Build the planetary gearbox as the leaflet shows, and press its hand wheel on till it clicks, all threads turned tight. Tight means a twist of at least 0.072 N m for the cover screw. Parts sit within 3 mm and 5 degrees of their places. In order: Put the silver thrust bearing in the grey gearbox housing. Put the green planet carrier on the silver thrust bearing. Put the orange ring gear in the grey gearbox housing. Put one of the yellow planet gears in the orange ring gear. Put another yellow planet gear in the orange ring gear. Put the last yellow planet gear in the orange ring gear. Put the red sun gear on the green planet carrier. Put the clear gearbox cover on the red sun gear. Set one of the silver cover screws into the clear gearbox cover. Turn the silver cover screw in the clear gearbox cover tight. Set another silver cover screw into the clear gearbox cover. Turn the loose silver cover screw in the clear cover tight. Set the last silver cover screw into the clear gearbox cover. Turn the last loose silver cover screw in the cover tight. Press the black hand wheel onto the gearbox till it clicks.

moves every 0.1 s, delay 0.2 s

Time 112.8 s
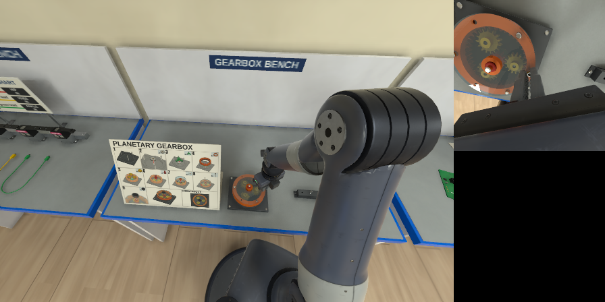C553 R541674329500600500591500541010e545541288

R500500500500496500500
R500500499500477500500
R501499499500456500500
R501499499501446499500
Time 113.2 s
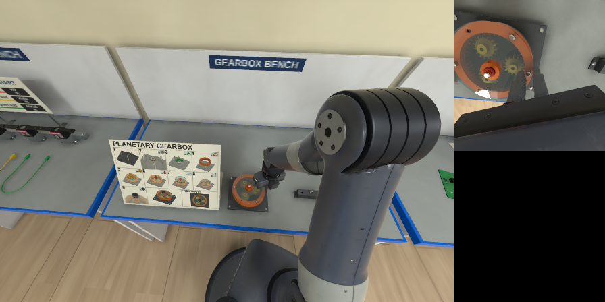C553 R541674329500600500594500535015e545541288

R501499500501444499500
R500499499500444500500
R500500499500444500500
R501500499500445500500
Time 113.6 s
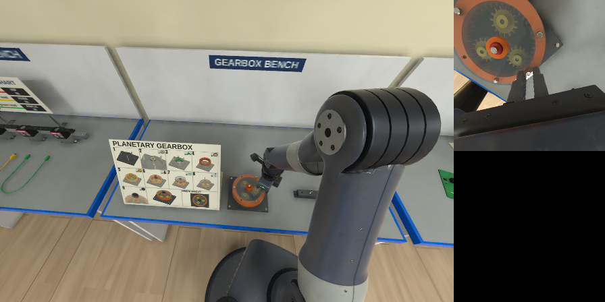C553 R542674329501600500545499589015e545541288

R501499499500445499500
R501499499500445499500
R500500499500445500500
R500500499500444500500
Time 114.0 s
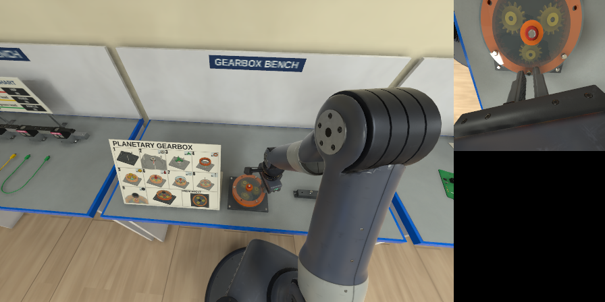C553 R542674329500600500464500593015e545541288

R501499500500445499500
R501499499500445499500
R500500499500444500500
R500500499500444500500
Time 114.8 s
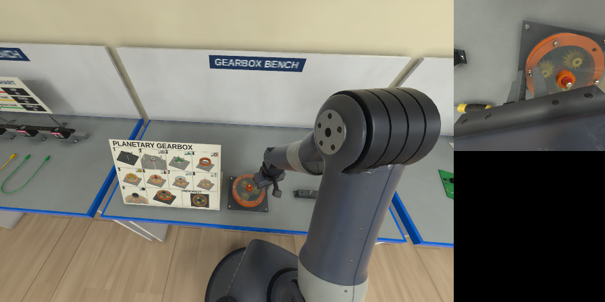C553 R542674329500600500411500454015e545541288

R501500500500445499500
R501499499500445499500
R501499499500445500500
R501500499500445500500
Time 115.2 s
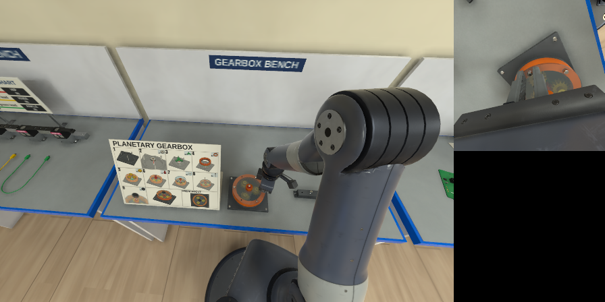C553 R542674329500600500474500403015e545541288

R500500499500444500500
R500499499501445500500
R501499500501445500500
R501499499500451499500
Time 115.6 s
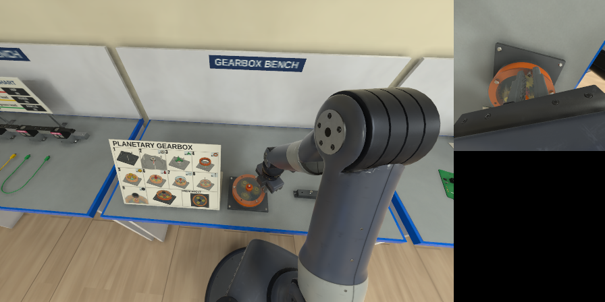C553 R542674329500600499554499416015e545541288

R500500499500459499500
R500500499500475500500
hold
hold
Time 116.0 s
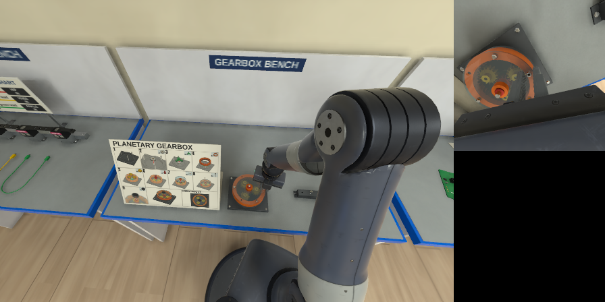C553 R541674329500600500597500475015e545541288

R501499499500500500485
hold
hold
hold
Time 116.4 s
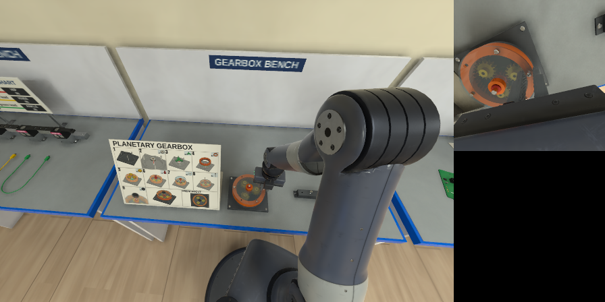C553 R542674329500600500598500482013e545541288

hold
hold
R501499499500524500500
R501499499500547500500
R501499499500555500500
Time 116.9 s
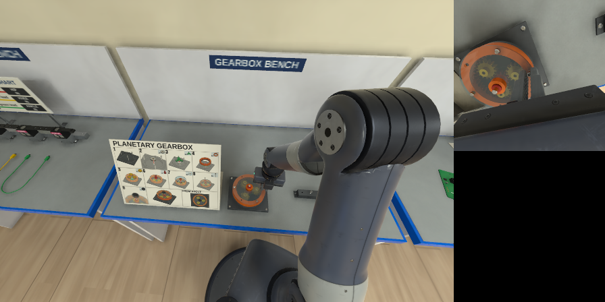C553 R541674329500600500598500482008e545541288

R501499500500555500500
R501499500500555501500
R501500500501555501500
R501500500501556500500
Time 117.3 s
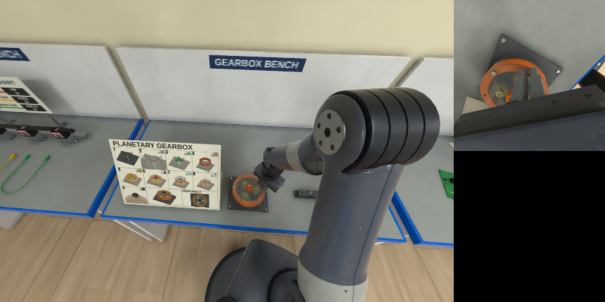C553 R541674329500600499559499419008e545541288

R501500500500556500500
R501500500500556501500
R501500500500556501500
R501500500500555500500
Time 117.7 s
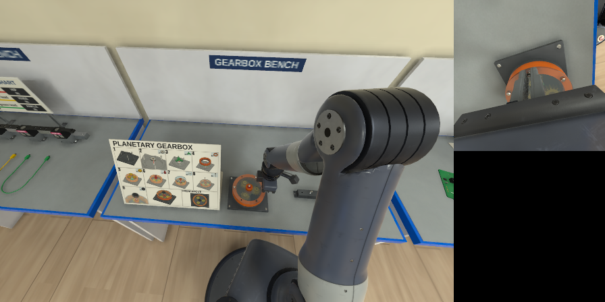C553 R541674329500600500479500402008e545541288

R501500500500555500500
R501500500500556500500
R502500500500555501500
R502500500501556501500
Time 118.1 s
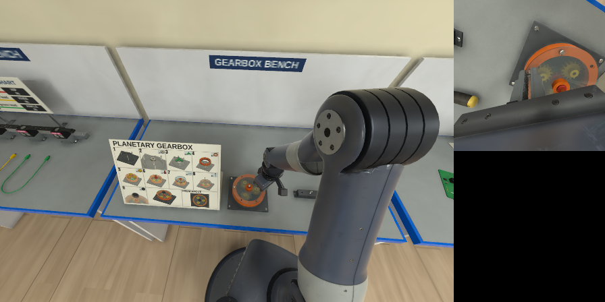C553 R541674329500600500413500450008e545541288

R502500500501556500500
R502500500500556500500
R502500500500556500500
R502500500500555500500
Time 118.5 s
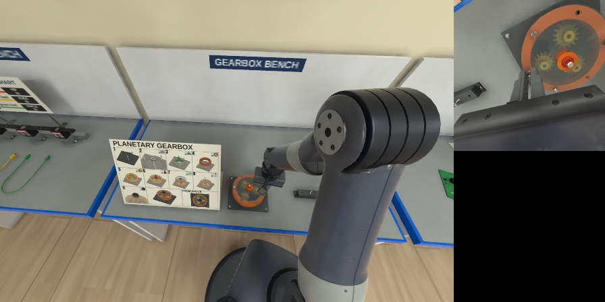C553 R541674329500600500405500531008e545541288

R502500500500556500500
R502500500500555500500
R502500500501555500500
R502500500501555500500
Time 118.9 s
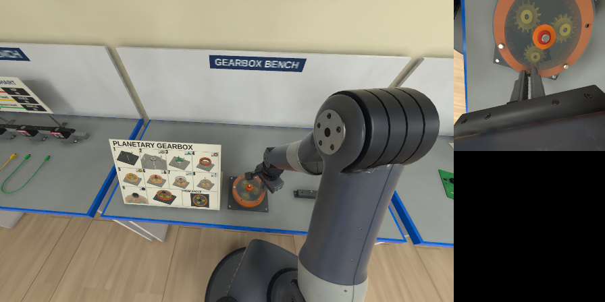C553 R541674329500600499459500591008e545541288

R502500500500555500500
R502500500500556500500
R502500500500554500500
R502500500500549500500
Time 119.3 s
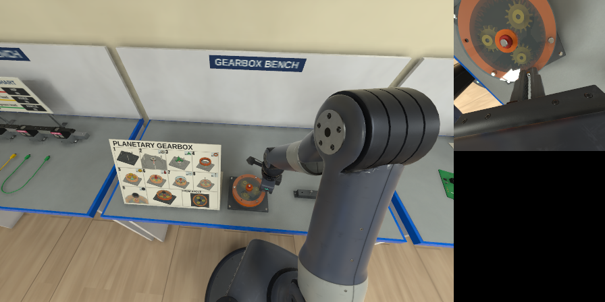C553 R541674329500600500541500591008e545541288

R502500500500542500510
R502500500500525500507
hold
hold
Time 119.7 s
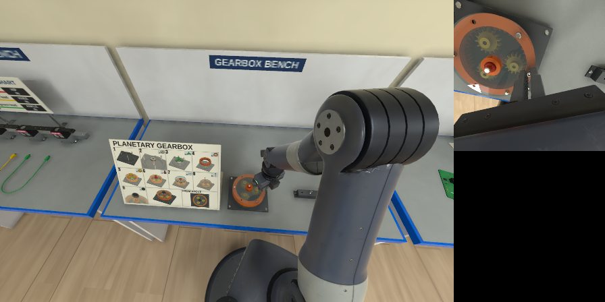C553 R542674329500600500591500540012e545541288

R500499499501496500500
R500499499501477500500
R501499499500456499500
R501500499500447499500
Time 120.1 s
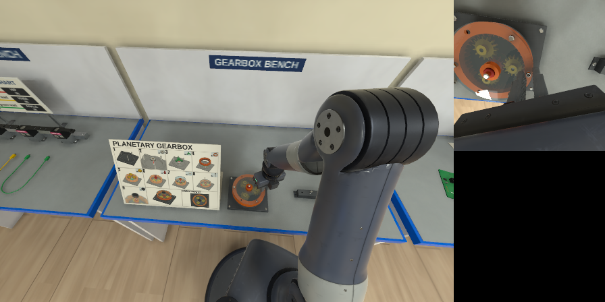C553 R542674329500600500594500535015e545541288

R500500499500445500500
R500499499500444500500
R501499499500444500500
R501499499500445499500
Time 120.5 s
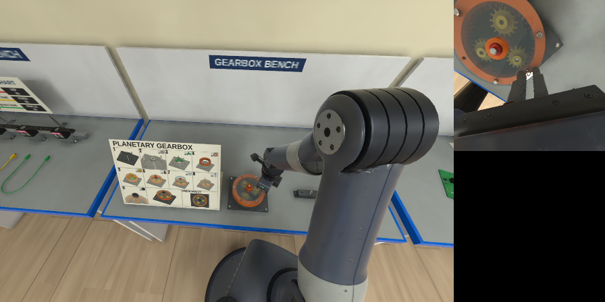C553 R541674329500600500546500589015e545541288

R501500499500444499500
R500500499500444500500
R500499499500445500500
R501499499500445500500
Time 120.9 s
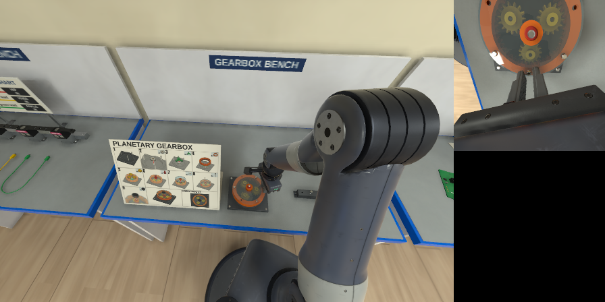C553 R542674329501600500464500593015e545541288

R501499499500445499500
R501499500500444499500
R500499499500444500500
R500500499500445500500
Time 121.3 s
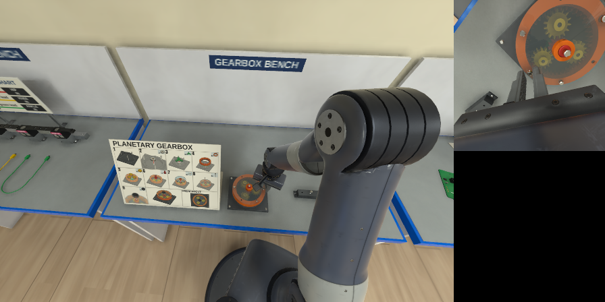C553 R542674329500600500407500536015e545541288

R501500499500444499500
R501499499500445499500
R500499499500445500500
R500499499500444500500
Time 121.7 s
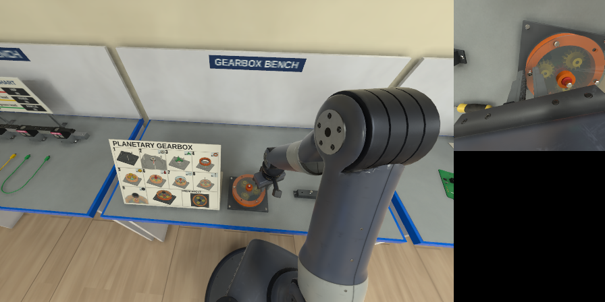C553 R542674329500600500411500454015e545541288

R501500500500445499500
R501499500500444499500
R500499499500444500500
R500499499500444500500
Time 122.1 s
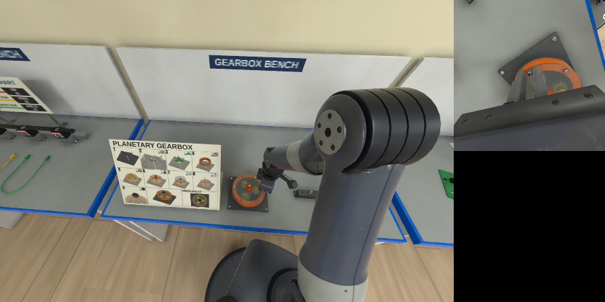C553 R542674329500600500473500404015e545541288

R501500499500444500500
R501500499500445500500
R501499499501446500500
R500499499501451500500
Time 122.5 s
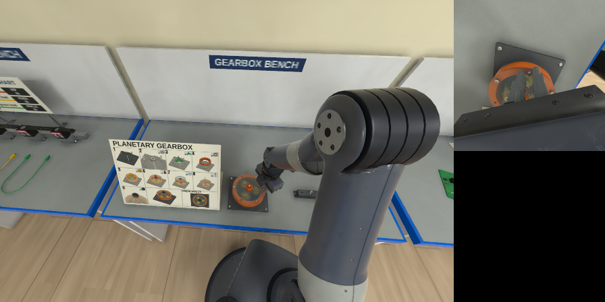C553 R541674329500600499555499416015e545541288

R500499499500458499500
R501500500500476499500
R501500500500492500500
R501499499
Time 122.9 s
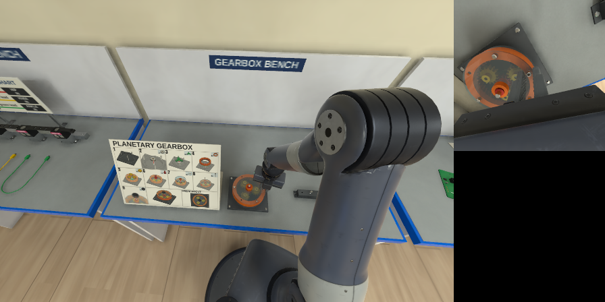C553 R541674329500600500597500474015e545541288

R500499499500500500485
hold
hold
hold
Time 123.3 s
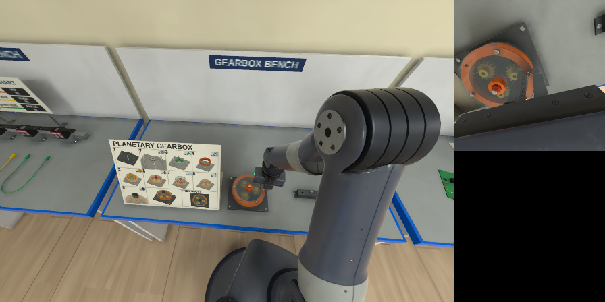C553 R542674329501600500598499482011e545541288

hold
hold
R501500499500523501500
R501500499500547501500
R501500499500555500500
